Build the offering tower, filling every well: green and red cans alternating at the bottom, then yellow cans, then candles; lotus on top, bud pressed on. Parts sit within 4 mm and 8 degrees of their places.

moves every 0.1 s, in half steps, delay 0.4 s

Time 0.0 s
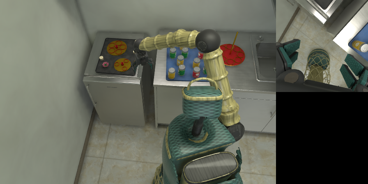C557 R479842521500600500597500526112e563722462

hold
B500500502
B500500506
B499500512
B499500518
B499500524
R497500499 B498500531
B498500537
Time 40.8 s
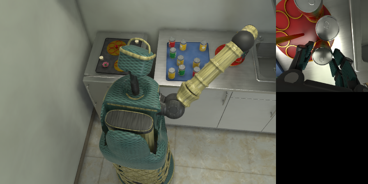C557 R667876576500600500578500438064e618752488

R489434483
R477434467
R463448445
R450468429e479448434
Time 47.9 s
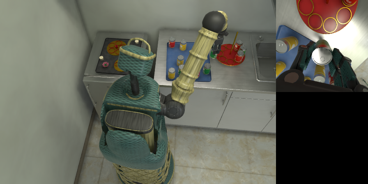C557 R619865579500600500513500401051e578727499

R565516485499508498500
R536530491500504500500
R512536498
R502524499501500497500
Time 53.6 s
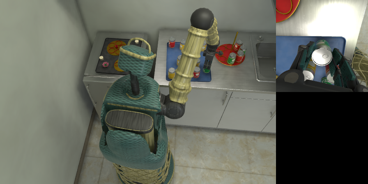C557 R601874553500600500463500407050e561719497

R548494592500494500500
R547496593502494499500
R547498593502494499500
R548500592502494499500
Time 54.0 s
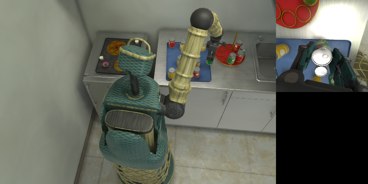C557 R608866566500600500465500406050e561719498

R552500590502494499500
R557500587502494499500e540556544
R563498582502494499500e545560541
R574498571502494499500e548562537
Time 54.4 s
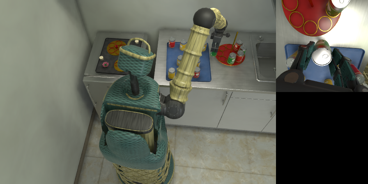C557 R617865584499600500469499405050e567728509

R583500559502494499500e550562532
R591500541502494499500e555560522
R594500526e557556512
R579508511502496499500
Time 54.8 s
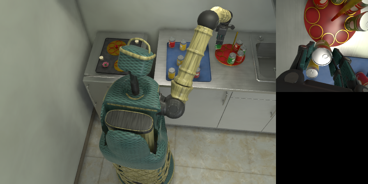C557 R632865605499600499474499403050e575741519

R560518501
R531530499
R511536499501500497500
R500524500
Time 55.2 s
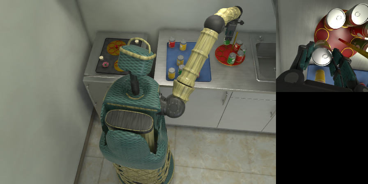C557 R651866613499600499477499403050e587754525

hold
hold
hold
hold
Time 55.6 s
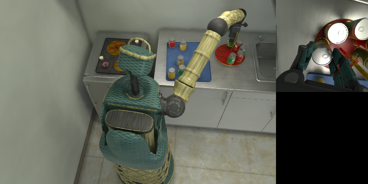C557 R658873613500600500478500402050e593761526

hold
R499504498
R499512498
R498514501
R498510501
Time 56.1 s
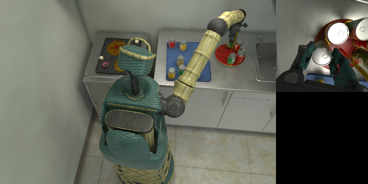C557 R658873613500600500478500402050e593762527

hold
R497500499500500500515
hold
hold
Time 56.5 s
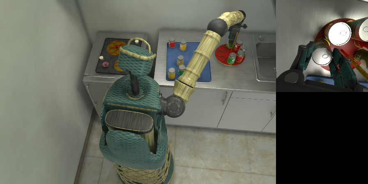C557 R658876613500600500478500402050e593763527

hold
R499494498
R499470498
R498444501
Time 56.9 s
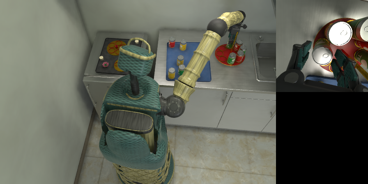C557 R658876613500600500478500402066e593764528

R493426508
R489424517500498500500
R481448528500494500500
R470478537500492500500
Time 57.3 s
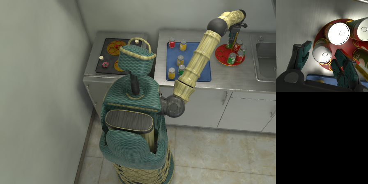C557 R658872613500600500478500402066e593762527

R440500536500488500500
R411506529500482500500
R392504519500476500500
R387502510500474500506
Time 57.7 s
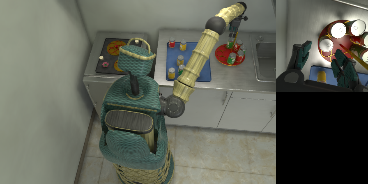C557 R655859618500600500481500402066e590758526

R388506504500474500500e457462492
R388508504500474500500
R390508503500474500500
R387506505500474500500
